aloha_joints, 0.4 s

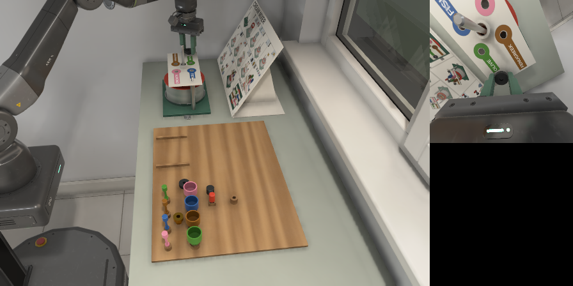R joints -47 64 31 0 85 167, 601 482 146, 1 0 -100, -87 50 -1, 29. Torso joints 458. Base. Camera 541 -761 773, 10 74 -66, 99 -12 0
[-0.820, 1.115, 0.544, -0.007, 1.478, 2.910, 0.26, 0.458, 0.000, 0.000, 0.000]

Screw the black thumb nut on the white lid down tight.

[-0.820, 1.114, 0.546, -0.006, 1.478, 2.909, 0.40, 0.458, 0.000, 0.000, 0.000]
